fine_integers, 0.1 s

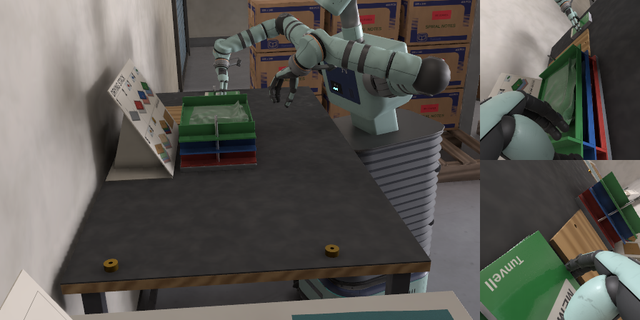R 374 -527 841, 12 -4 -99, 36 93 1, 81, tips 13 -14 101, 18 94 101, 3 94 102. L 470 201 1021, 17 -6 -98, -25 96 -10, 28, tips 13 -19 104, 18 -59 105, 3 -59 105. Base. Camera 1120 1454 1444, -35 -85 -39, -92 39 -3
37376,-52690,84098,5459,29696,-209,8060,1293,-1372,10105,1770,9412,10101,342,9401,10207,47016,20148,102120,-3935,29523,-1238,2755,1252,-1906,10446,1752,-5911,10488,333,-5930,10505,0,0,0

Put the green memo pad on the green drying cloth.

37382,-52732,84212,5451,29709,-278,8060,1361,537,10468,1677,7880,10460,350,8629,10375,47026,20121,102123,-3934,29525,-1236,2750,1265,-1881,10448,1749,-5917,10486,340,-5881,10502,-6,-8,0
